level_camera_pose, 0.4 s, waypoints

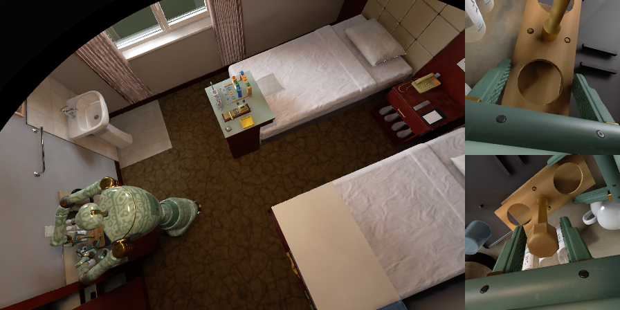R -1458 1600 -153, -1 100 -1, -2 -1 -100, 44. L -1434 1730 -212, -27 71 65, 92 0 39, 79. Base. Camera 1810, -11 94 31, 99 11 0
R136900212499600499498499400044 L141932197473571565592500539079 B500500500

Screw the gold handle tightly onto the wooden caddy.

R136900212499600499579500438044 L141932197473571565592500539068
